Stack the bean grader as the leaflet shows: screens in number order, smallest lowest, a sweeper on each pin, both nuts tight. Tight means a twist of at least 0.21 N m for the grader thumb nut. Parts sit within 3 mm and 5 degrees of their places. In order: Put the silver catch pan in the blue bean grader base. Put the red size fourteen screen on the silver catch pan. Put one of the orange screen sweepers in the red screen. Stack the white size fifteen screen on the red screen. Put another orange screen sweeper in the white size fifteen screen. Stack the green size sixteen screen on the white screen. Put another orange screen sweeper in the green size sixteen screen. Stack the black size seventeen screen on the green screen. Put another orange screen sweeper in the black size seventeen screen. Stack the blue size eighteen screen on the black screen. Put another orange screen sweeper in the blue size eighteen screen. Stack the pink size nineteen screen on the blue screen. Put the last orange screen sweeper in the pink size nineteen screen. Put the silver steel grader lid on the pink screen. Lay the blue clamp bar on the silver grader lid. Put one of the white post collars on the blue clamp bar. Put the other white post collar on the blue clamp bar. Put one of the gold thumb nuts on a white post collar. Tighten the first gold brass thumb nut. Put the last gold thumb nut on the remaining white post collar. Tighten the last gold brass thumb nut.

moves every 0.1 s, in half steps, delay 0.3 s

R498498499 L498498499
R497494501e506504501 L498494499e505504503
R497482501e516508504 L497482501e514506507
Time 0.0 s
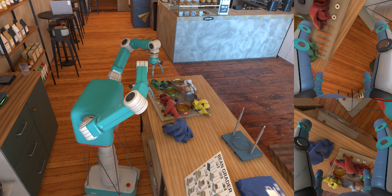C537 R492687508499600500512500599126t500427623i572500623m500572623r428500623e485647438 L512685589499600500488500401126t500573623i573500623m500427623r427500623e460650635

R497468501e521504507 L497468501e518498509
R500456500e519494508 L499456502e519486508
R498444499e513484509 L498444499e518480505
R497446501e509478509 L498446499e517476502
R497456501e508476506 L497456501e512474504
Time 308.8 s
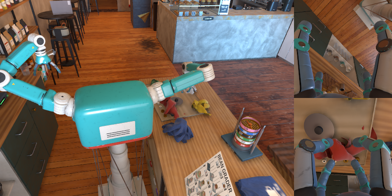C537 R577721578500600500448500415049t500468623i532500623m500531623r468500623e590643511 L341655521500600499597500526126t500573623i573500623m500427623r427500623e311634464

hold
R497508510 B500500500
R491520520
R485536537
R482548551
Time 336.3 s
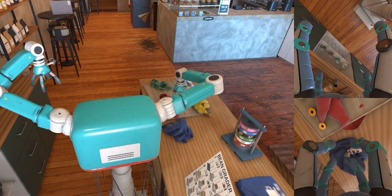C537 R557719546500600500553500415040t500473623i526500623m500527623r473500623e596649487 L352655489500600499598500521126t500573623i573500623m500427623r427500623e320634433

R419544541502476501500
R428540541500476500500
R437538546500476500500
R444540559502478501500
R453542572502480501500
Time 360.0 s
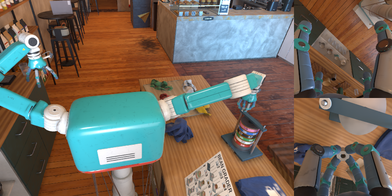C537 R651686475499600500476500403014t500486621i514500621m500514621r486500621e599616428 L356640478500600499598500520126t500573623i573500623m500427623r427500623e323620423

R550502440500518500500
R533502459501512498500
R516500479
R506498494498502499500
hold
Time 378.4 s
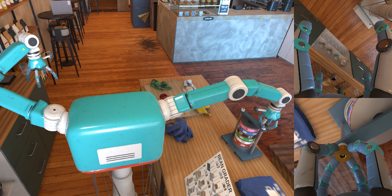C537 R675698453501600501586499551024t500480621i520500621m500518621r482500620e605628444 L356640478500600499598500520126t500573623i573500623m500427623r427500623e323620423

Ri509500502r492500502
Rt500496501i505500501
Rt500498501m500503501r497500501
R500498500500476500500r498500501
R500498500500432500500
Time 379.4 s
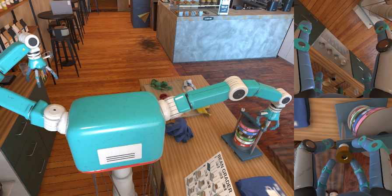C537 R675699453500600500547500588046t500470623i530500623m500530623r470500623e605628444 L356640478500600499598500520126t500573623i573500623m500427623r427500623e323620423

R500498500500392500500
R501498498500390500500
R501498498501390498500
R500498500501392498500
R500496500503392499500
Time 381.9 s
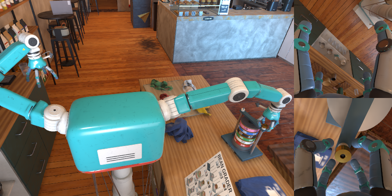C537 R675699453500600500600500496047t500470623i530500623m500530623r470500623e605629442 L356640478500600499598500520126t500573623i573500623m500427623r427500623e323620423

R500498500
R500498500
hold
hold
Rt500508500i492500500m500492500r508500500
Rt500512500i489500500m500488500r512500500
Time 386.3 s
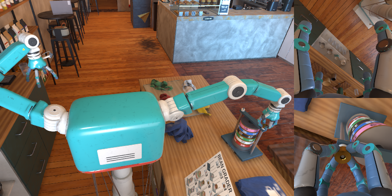C537 R674699454500600500532500595020t500483621i517500621m500516621r483500621e605628447 L356640478500600499598500520126t500573623i573500623m500427623r427500623e323620423

R501498498499582502500t500519488i473499482m500473482r528499481
R501498498500540500500
Rt500521487i471499479m500471480r530499479
Rt500520488i472499481m500473482r528499481
hold
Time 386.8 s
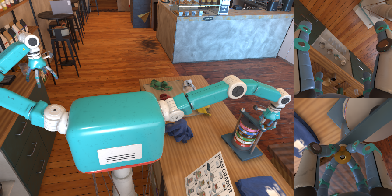C537 R674699453500600500595500530020t500482621i517500621m500516621r483500621e605628447 L356640478500600499598500520126t500573623i573500623m500427623r427500623e323620423

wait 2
R502498496
hold
Rt500522487i470499479m500471480r530499479
Rt500524484i467499475m500468476r533499475
Rt500527482i464499471m500465472r536499471
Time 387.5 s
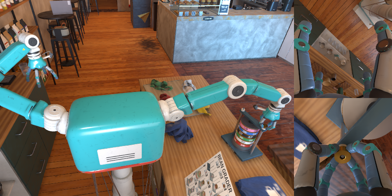C537 R675699453500600501597500526020t500482621i517500621m500516621r483500621e604628447 L356640478500600499598500520126t500573623i573500623m500427623r427500623e323620423

Rt500522486i470499478m500470479r531499478
Rt500508497i488500495m500489495r512500495
Rt500499500i501500500m500501500r499500500
Rt500498500i502500500m500502500r498500500
Rt500497500i502500500m500503500r497500500
R501500498t500497500i503500500m500504500r496500500
Rt500492501i508500501m500509501r491500501
Ri510500501m500509501
Ri507500501m500507501r493500501
hold
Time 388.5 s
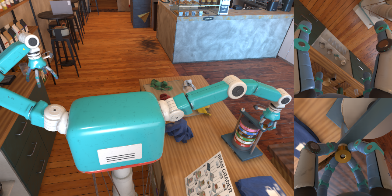C537 R675699453500600500597499526028t500478622i521500622m500520622r480500622e605628447 L356640478500600499598500520126t500573623i573500623m500427623r427500623e323620423

R500498500500492500500t500499500
R500498500500456500500t500499500
R500498500500418500500
R500498500501400498500
R500498500503398499500m500501500
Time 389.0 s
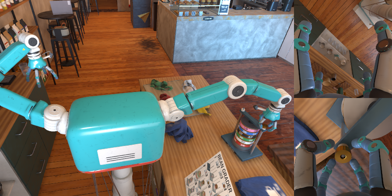C537 R675699453500600500596500528044t500471623i529500623m500529623r471500623e605628447 L356640478500600499598500520126t500573623i573500623m500427623r427500623e323620423

R499496497500396500500
R499498497500396500500
R500498500503396499500
R500498500503396499500
R501498498501396498500e500498491
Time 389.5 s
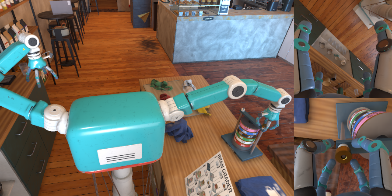C537 R675699453500600500539500592045t500471623i530500623m500529623r471500623e605628447 L356640478500600499598500520126t500573623i573500623m500427623r427500623e323620423

R501498498501396498500
R500498500501396498500
R501498498500396500500
R500498500500396500500
R500500500501398498500
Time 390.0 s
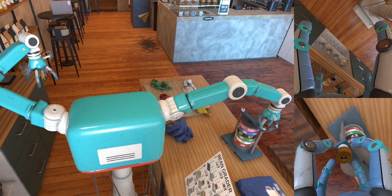C537 R675699453500600501444499583045t500471623i530500623m500530623r471500623e605628446 L356640478500600499598500520126t500573623i573500623m500427623r427500623e323620423

R500498500503398499500
R500498500503396499500
R500498500501396498500
R501498498501396498500
R500498500500396500500
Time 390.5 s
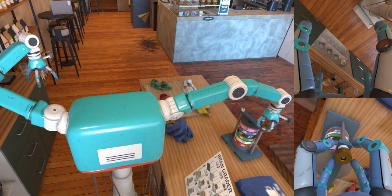C537 R675699453500600500400500500045t500471623i530500623m500530623r471500623e605628446 L356640478500600499598500520126t500573623i573500623m500427623r427500623e323620423

R500498500500396500500
R500498500503396499500
R501496498503396499500
R499496497501398498500
R498498499501398498500e502498488
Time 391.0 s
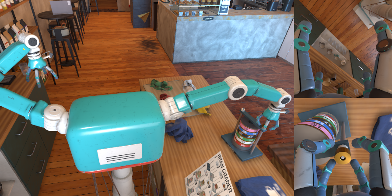C537 R675699453500600500445500416045t500471623i530500623m500530623r471500623e605628446 L356640478500600499598500520126t500573623i573500623m500427623r427500623e323620423

R500498500500396500500
R500498500500396500500
R501498498501398498500
R500498500503396499500
R500498500502396501500
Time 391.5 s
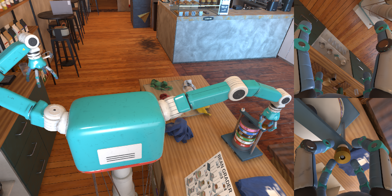C537 R675699453500600500540500408045t500471623i530500623m500530623r471500623e605628444 L356640478500600499598500520126t500573623i573500623m500427623r427500623e323620423

R500498500500404500500
R500496500501440498500
R500496500500478500500
hold
hold
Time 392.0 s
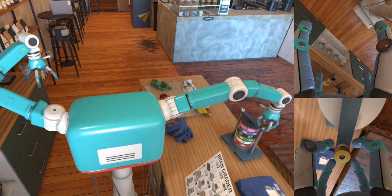C537 R675699453500600500598500480045t500471623i530500623m500530623r471500623e605628443 L356640478500600499598500520126t500573623i573500623m500427623r427500623e323620423

hold
Rt500508500i492500500m500492500r508500500
Rt500511500i488500500m500489500r512500500
Rt500512500i488500500m500489500r512500500
Rt500504499i494500498m500495498r506500498
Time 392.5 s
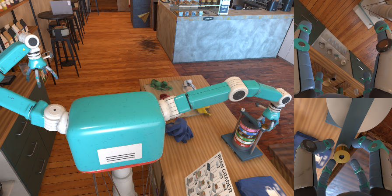C537 R675699453500600500599500489045t500471623i529500623m500529623r471500623e605628443 L356640478500600499598500520126t500573623i573500623m500427623r427500623e323620423

Rt500513493i481500490m500482490r519500490
Rt500524484i468500477m500469478r533500476
Rt500529478i462500467m500463469r539500466
Rt500526482i466500473m500468476r535500472
Rt500528480i464500469m500465472r538500468
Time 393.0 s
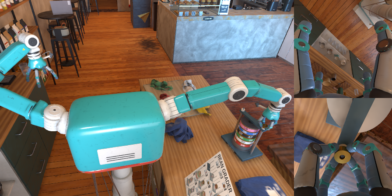C537 R675699453500600500599500489022t500482622i517500622m500517621r482500622e605629443 L356640478500600499598500520126t500573623i573500623m500427623r427500623e323620423

R503498499
R503498499501524498500
R503498499500564500500
R503498499500592500500
R503498499500602500500
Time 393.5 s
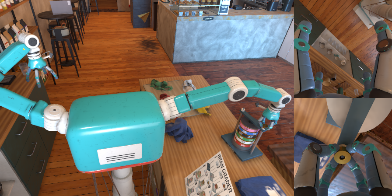C537 R675699453500600500599500487020t500482622i516500621m500516620r483500621e605629444 L356640478500600499598500520126t500573623i573500623m500427623r427500623e323620423

R502498501500604500500
R502498501497604501500
R502498501499604502500
R502498501500604500500
R502498501498604499500
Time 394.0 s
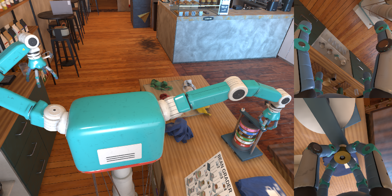C537 R675699453500600500553500415020t500482621i516500621m500516620r483500621e605628444 L356640478500600499598500520126t500573623i573500623m500427623r427500623e323620423

R502498501499604502500
R502498501499604502500
R502498501498604499500
R502498501498604499500
R504498500499604502500
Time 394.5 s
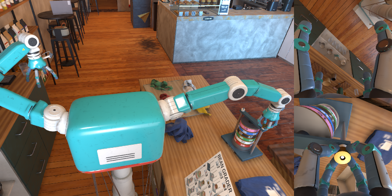C537 R674699453500600500460500408020t500483621i516500621m500516620r483500621e605628445 L356640478500600499598500520126t500573623i573500623m500427623r427500623e323620423

R504498500499604502500i464499471m500465471
R504498500498604499500
R504498500500604500500
R504498500500604500500
R504498500497604501500
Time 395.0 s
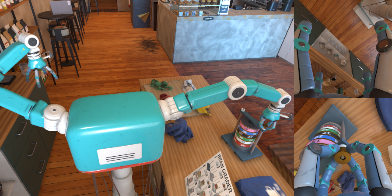C537 R674699453500600500402500481020t500483621i516500621m500517621r483500621e605629446 L356640478501600499598500520126t500573623i573500623m500427623r427500623e323620423

R504498500497604501500
R503498499500604500500
R504498497500604500500
R504498497499604502500
R504498497497604501500
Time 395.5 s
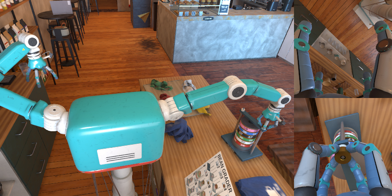C537 R674699453500600500429500571020t500483621i517500621m500517621r483500621e605628447 L356640478500600499598500520126t500573623i573500623m500427623r427500623e323620423

R504498497498604499500
R504498497500604500500
R504498497499604502500
R504498497499604502500
R504498497500604500500
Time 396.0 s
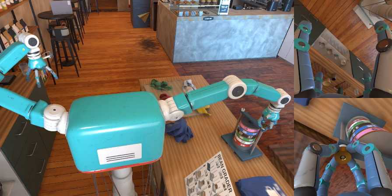C537 R674699454501600500519500598020t500483621i517500621m500516621r483500621e605628447 L356640478500600499598500520126t500573623i573500623m500427623r427500623e323620423

R504498497500604500500
R503498499499580502500
R503498499500538500500
R503498499500510500500
hold
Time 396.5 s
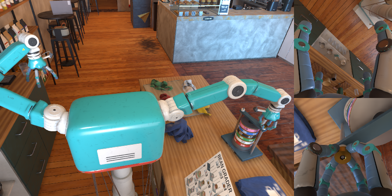C537 R674699453500600501591500542020t500483621i517500621m500516620r483500621e605628447 L356640478500600499598500520126t500573623i573500623m500427623r427500623e323620423

hold
Rt500515492i479500488m500479488r522500487
Rt500501500i499500500m500499500r501500500
Rt500499500i501500500m500501500r499500500
R501498498t500498500i502500500m500503500r498500500
Rt500498499i503500499m500503499r497500499
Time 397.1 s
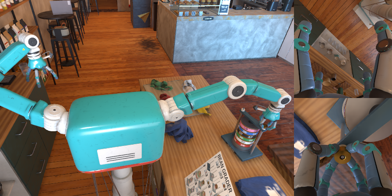C537 R675699454500600500594500533021t500482622i517500622m500516621r483500622e605629448 L356640478500600499598500520126t500573623i573500623m500427623r427500623e323620423

Rt500493500i508500500m500508501r492500500
Rt500491501i509500501m500509502r491500501
Rt500494501m500508502
Rr496500501
Rt500499500
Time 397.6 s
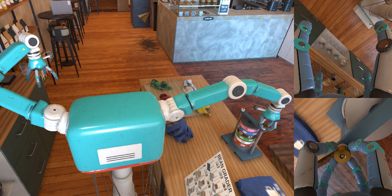C537 R675699453500600500594500533034t500475622i524500622m500522621r476500622e605628448 L356640478500600499598500520126t500573623i573500623m500427623r427500623e323620423

R500498500500476500500m500502500
R500498500501432498500i501500500r499500500
R501498498501402498500
R501498498501392498500
R500498500501392498500
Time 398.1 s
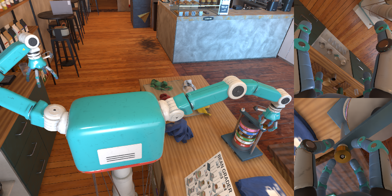C537 R675699453500600500589500546045t500471623i529500623m500529623r471500623e605629448 L356640478500600499598500520126t500573623i573500623m500427623r427500623e323620423

R500498500500392500500
R498498499500390500500
R500498500503390499500
R501498498503392499500
R501498498501392498500
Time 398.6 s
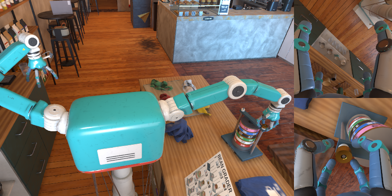C537 R675699453500600500507500600046t500470623i530500623m500530623r471500623e605628447 L356640478500600499598500520126t500573623i573500623m500427623r427500623e323620423

R500498500501392498500e502500492
R500498500501392498500
R500498500501390498500
R499496497500390500500
R500498500500392500500
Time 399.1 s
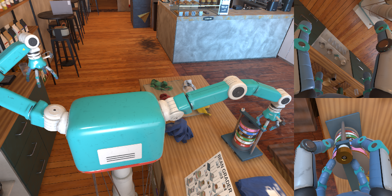C537 R675699454500600501418500557046t500470623i530500623m500530623r471500623e605628447 L356640478500600499598500520126t500573623i573500623m500427623r427500623e323620423

R500498500501390498500
R501498498503390499500
R501498498503392499500
R500498500501392498500
R500498500501390498500
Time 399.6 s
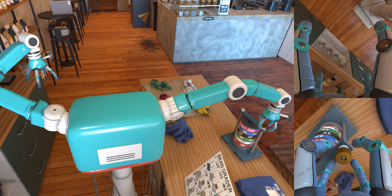C537 R675699453500600500409500458046t500470623i530500623m500530623r471500623e605628446 L356640478500600499598500520126t500573623i573500623m500427623r427500623e323620423

R500498500500390500500
R498498499500392500500
R500498500503392499500
R500498500503390499500
R500498500501390498500
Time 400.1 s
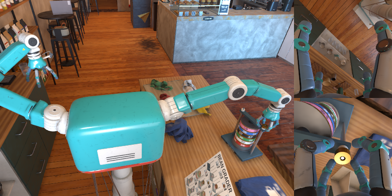C537 R675699453500600500490500401046t500470623i530500623m500530623r471500623e605629446 L356640478500600499598500520126t500573623i573500623m500427623r427500623e323620423

R501496498501392498500e502500492
R501498498500392500500
R500498500500392500500
R500498500500416500500
R500496500502460501500
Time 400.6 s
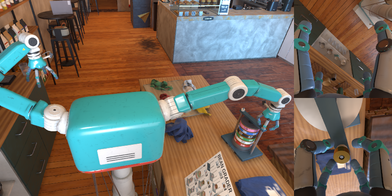C537 R675699453501600500580500440046t500470623i530500623m500530623r471500623e605628445 L356640478500600499598500520126t500573623i573500623m500427623r427500623e323620423

hold
R500496500500498500500
hold
hold
hold
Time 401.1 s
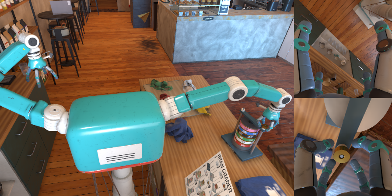C537 R675699453500600500599500485046t500470623i530500623m500530623r471500623e605629445 L356640478500600499598500520126t500573623i573500623m500427623r427500623e323620423

Rt500508500i492500500m500493500r508500500
Rt500511500i488500500m500489500r512500500
Rt500511500i488500500m500489500r512500500
Rt500511500i489500500m500489500r511500500
Rt500505497i492500496m500493497r508500496
Rt500517489i477500484m500478486r525500483
Rt500526480i466500470m500467472r536500469
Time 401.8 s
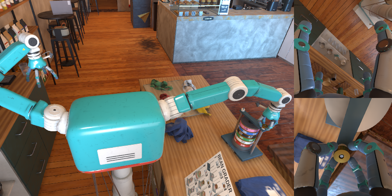C537 R675699453500600500599500486028t500479623i520500623m500521623r479500623e605629445 L356640478500600499598500520126t500573623i573500623m500427623r427500623e323620423

Rt500521487i472500481m500474482r530500479
R501496498t500523485i470500478m500472480r532500476
R501500498t500522486i471500479m500473481r531500477
R501500498500524500500t500520488i474500482m500476484r529500481
R501500498500566500500t500522486i472500480m500474482r530500478
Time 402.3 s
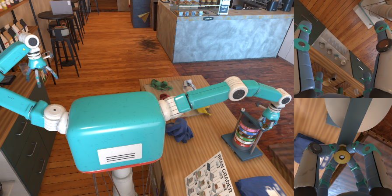C537 R675699453500600500599500486021t500482622i516500621m500516621r482500622e605629445 L356640478500600499598500520126t500573623i573500623m500427623r427500623e323620423

R500500500500594500500t500521487i473500481m500475483r530500480
R500500500498602499500i472500480m500474482r531500478
R502500501499604502500i473499481m500475483r530499479
R502500501499604502500t500521486i472499480m500474482
R502500501499604502500r531499478
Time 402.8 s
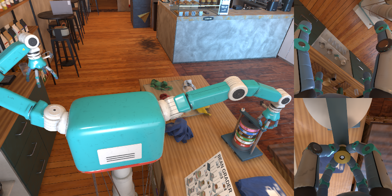C537 R675699453500600500578500438021t500482622i516500621m500516621r482500622e605628445 L356640478500600499598500520126t500573623i573500623m500427623r427500623e323620423

R502500501500604500500t500524484i469499477m500470478r534499474
R502500501498604499500t500526481i466499472m500467473r537499469
R502500501497604501500t500527480i465499470m500466471r538499467
R502500501499604502500
R502498501500604500500
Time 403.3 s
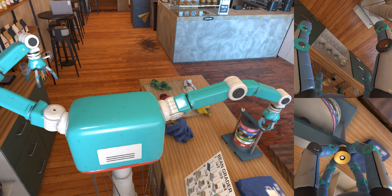C537 R675699453500600500492500400020t500482621i516500621m500516621r482500622e605629446 L356640478500600499598500520126t500573623i573500623m500427623r427500623e323620423

R502498501500604500500
R504498502500604500500
R504498502497604501500
R504498502497604501500
R504498502500604500500
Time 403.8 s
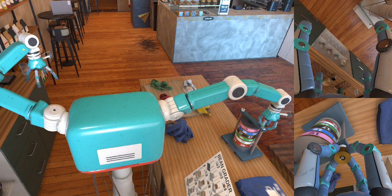C537 R674700453500600500412500452020t500483621i516500621m500516621r482500622e605628446 L356640478500600499598500520126t500573623i573500623m500427623r427500623e323620423

R504498500500604500500
R504498500500602500500
R504498500498604499500
R504498500497604501500
R504498500499604502500
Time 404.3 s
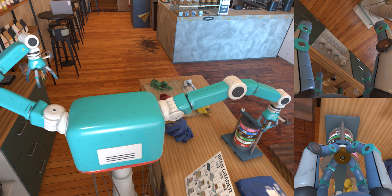C537 R674700453500600500412500547020t500483621i516500621m500517621r483500621e605628447 L356640478501600499598500520126t500573623i573500623m500427623r427500623e323620423

R504498500500582500500
R504498500500540500500
hold
hold
Rt500521487i471499480m500472480r530499478
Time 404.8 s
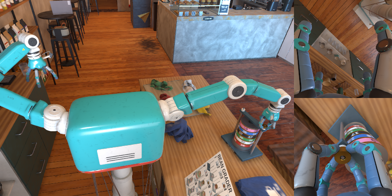C537 R674700453500600500475500597020t500483621i516500621m500516621r483500621e605628447 L356640478500600499598500520126t500573623i573500623m500427623r427500623e323620423

Rt500508497i489500495m500489495r512500495
Rt500499500i500500501m500501500r499500500
Rt500498500i501500500m500502500r498500500
R503500499t500497500i502500500m500502500r497500500
Rt500496500i502500499m500503500r496500500
Rt500492501i508500500m500509501r492500501
Ri510500500m500509501r492500501
Rt500495501i508500501m500507501r493500501
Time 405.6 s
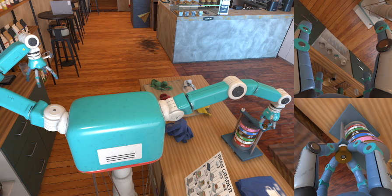C537 R675700453500600500477500597026t500480621i520500622m500520621r481500621e605629447 L356640478500600499598500520126t500573623i573500623m500427623r427500623e323620423

Ri504500501
R498494499t500498501i501500501
R495478504
R490462511
R475464525500490500500
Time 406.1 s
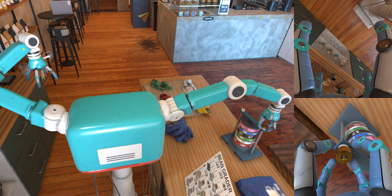C537 R675700454500600500478500597043t500472623i530500623m500528623r472500623e605629447 L356640478500600499598500520126t500573623i573500623m500427623r427500623e323620423

R459476544500476500500
R444486563500468500500
R433490575500466500500
R427490582501464498500
R427490582501462498500
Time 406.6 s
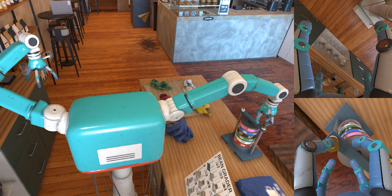C537 R669693459500600500469500595045t500471623i530500623m500529623r471500623e601620445 L356640478500600499598500520126t500573623i573500623m500427623r427500623e323620423

R428492580500464500500
R429494578499464502500
R431498574499464502500
R430500572502464501500
R426508572502464501500
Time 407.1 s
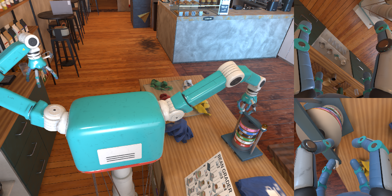C537 R650691482501600500439501579045t500471623i530500623m500529623r471500623e594609445 L356640478500600499598500520126t500573623i573500623m500427623r427500623e323620423

R422514570502466501500
R421522569500466500500
R422526567500466500500
R420528566502464501500
R418528565502464501500e528552519
